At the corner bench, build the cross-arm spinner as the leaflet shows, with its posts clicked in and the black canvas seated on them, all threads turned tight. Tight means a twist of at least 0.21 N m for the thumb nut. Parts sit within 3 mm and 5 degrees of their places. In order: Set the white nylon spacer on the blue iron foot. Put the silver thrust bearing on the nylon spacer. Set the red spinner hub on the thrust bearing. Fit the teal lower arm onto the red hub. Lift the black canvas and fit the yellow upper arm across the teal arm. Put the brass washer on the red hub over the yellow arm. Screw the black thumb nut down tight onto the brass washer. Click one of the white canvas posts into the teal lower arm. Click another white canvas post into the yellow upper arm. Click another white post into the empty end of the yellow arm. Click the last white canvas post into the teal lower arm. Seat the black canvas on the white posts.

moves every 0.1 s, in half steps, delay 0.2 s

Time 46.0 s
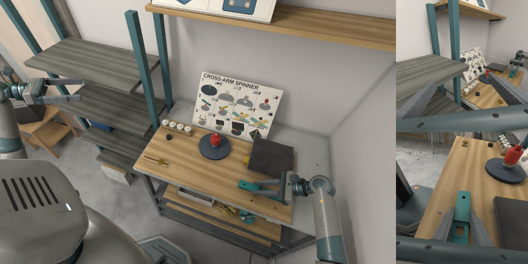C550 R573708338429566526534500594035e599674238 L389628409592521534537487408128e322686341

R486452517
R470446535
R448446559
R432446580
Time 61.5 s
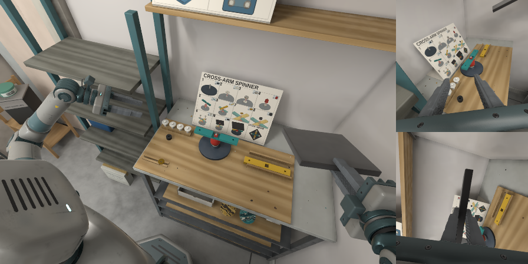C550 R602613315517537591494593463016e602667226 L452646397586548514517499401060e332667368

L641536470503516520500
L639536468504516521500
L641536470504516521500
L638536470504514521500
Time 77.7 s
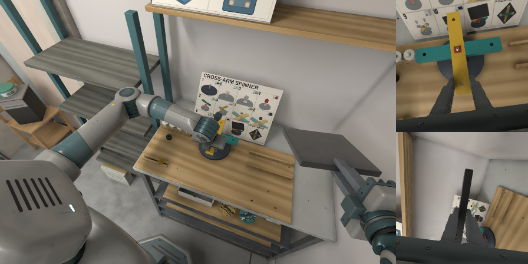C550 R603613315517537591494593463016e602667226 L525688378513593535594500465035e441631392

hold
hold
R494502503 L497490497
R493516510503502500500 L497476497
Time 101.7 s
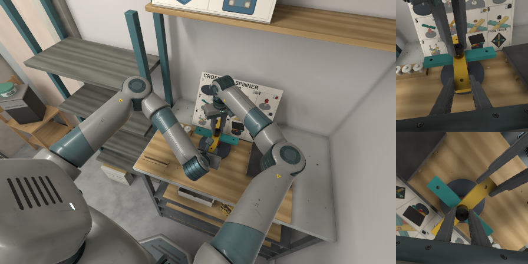C550 R533680396500600500404500471030e571623320 L526686376526564572594500466035e454614385

L496498501
hold
hold
hold
hold
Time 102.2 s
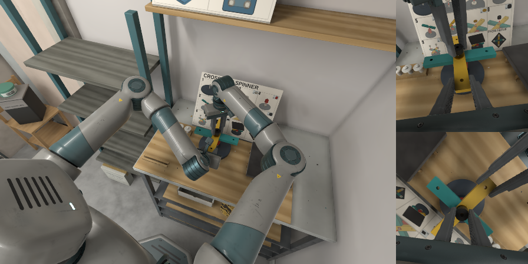C550 R533680396500600500404500471030e571623320 L525686376526564572594500465035e453614385

R500500500
R499502501
R499506501
R497508500
R499508499
R499508499500506500500
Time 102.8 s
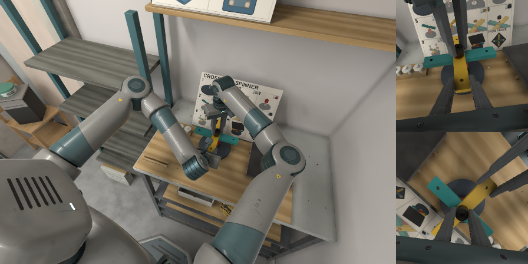C550 R533681396500600500404500471030e571623321 L525686376526564572594500465035e453614385

R499504499500544500500
R499504499500590500500
R499500499500626500500
R500500497500642500500
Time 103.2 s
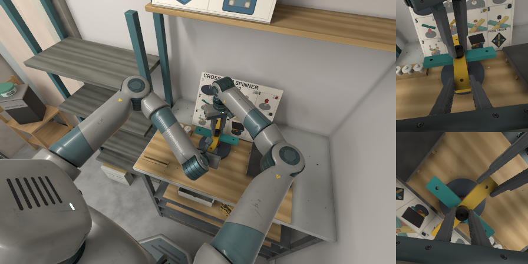C550 R533682396500600500402500482030e571624321 L525686376526564572594500465035e453614385

R500500497500646500500
R500500497500648500500
R499500499500650500500
R499500499500650500500
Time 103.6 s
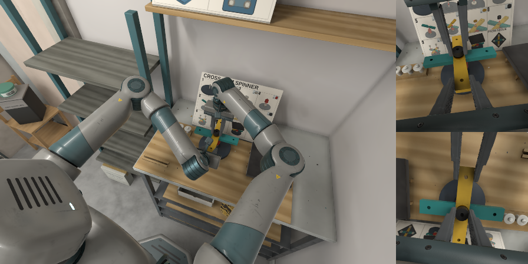C550 R533682396500600500411500546030e571625320 L525686376527564572594500465035e453614385

R499500499500650500500
R499500499500648500500
R499500499500648500500
R499500499500650500500
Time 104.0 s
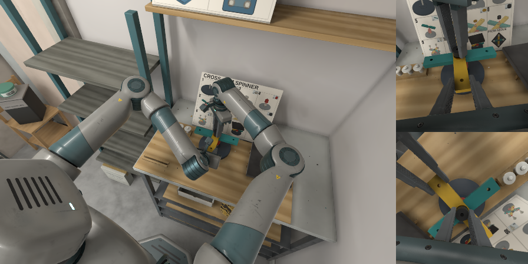C550 R533682396500600500474500597030e571625320 L525686376527564572594500465035e453614385

R499500499501650499500
R499500499501650499500
R499500499500648500500
R499500499500648500500
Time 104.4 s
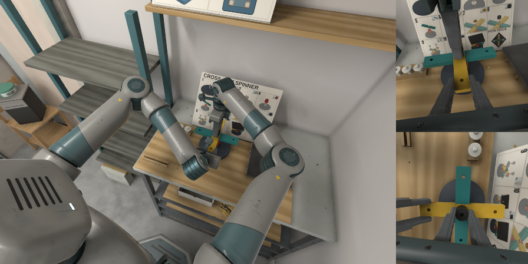C550 R533682396500600500553500585030e571625320 L525686376527564572594500465035e453614385

R499500499500650500500
R499500499500650500500
R499500499500650500500
R500500500500650500500
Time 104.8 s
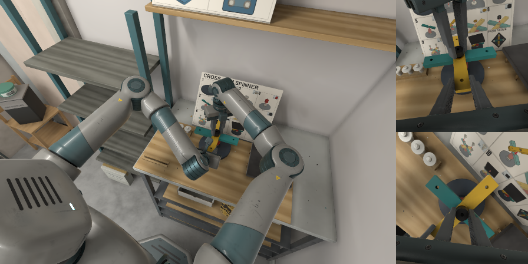C550 R533682396500600500598500519030e571626320 L525686376527564572594500465035e453614385

R500500500499650499500
R500500500499650499500
R499500499499648499500
R500500497501648499500
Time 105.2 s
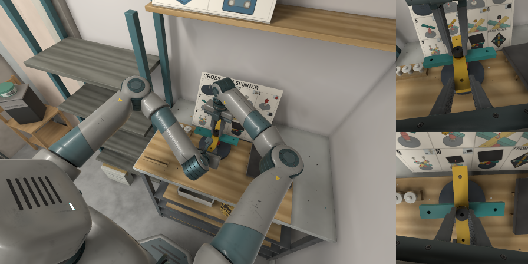C550 R533682396499600500580500440030e571627321 L525686376527564572594500465035e453614385

R500500497501648499500e496514504
R500500497500650500500
R501500499500650500500
R499500499500642500500
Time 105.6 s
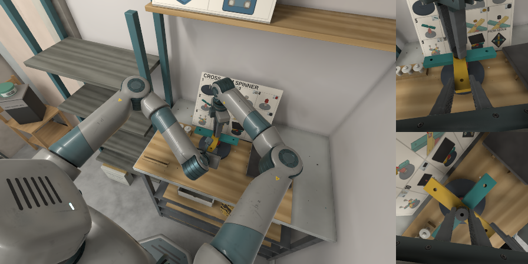C550 R533683396500600500511500401030e571628321 L525686376527564572594500465035e453614385

R499500499499604499500
hold
hold
hold
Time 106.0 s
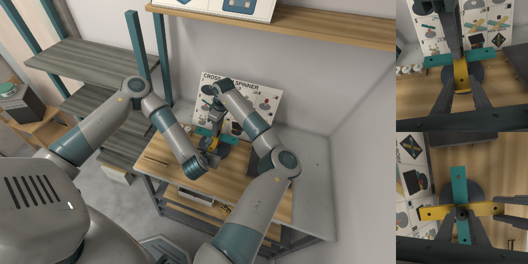C550 R533683396500600500439500421030e570629321 L525686376527564572594500465035e453613385

R500500497500502500500
hold
hold
R500500497501454499512
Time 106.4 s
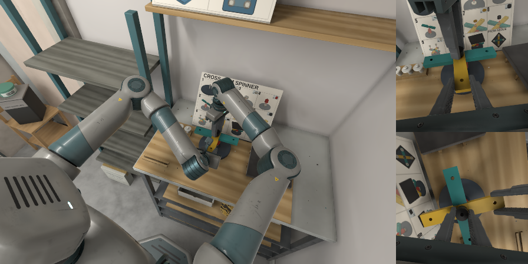C550 R533683396500600500431500427030e570629321 L525686376527564572594500465035e453613385

R500500497501408499500
R499498499501370499500
R497496500499356499500
R497496500499352499500
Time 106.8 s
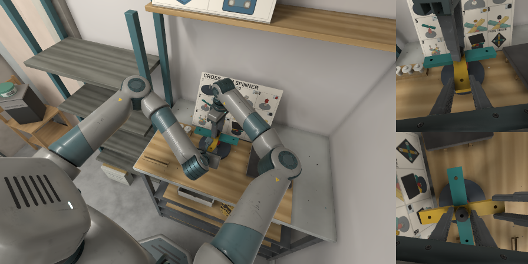C550 R533683396500600500446500416042e570629321 L525686376526564572594500465035e453613385

R497496500500350500500
R497496500500350500500
R499498499500350500500
R499498499500350500500
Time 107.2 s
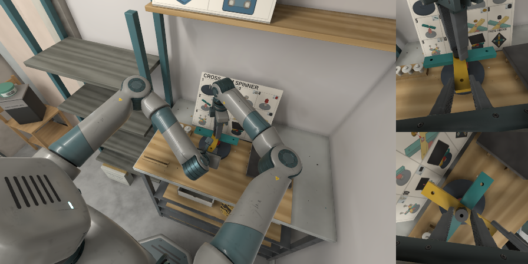C550 R533683396500600500523500403042e570628321 L525686376526564572594500465035e453613385

R497498497500350500500
R497498497500350500500
R497498497500350500500
R499498499500350500500
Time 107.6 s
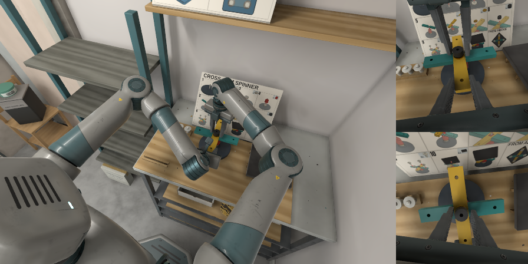C550 R533683396500600500587500451042e570627321 L525686376526564572594500465035e453613385

R499498499500350500500
R499498499500348500500
R499498499500348500500
R499498499500350500500
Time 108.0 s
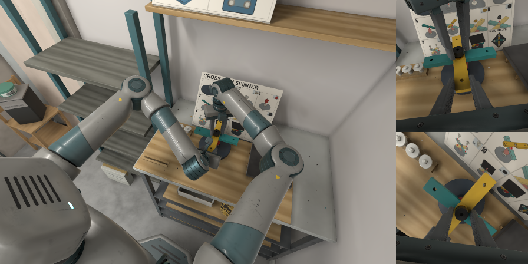C550 R533683396500600500595500531042e570626321 L525686376526564572594500465035e453613385

R497498500500350500500
R497498500500350500500
R497498500500350500500
R499498499500350500500
